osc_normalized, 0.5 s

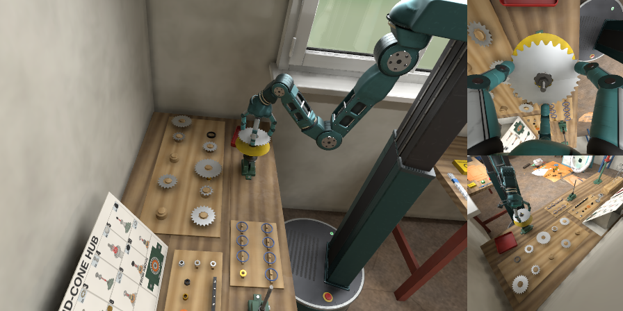R 442 19 200, -1 9 -100, -90 44 5, 109, tips 0 -65 153, 54 31 153, -53 31 153. Base. Camera 321 980 914, 15 -74 -66, -95 -29 11

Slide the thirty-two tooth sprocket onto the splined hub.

[0.004, -0.003, -0.043, -0.112, -0.006, -0.001, -0.28, 0.000, 0.000, 0.000, 0.000, 0.000, 0.000, 0.000, 0.000, 0.000, 0.000, 0.000, 0.000]
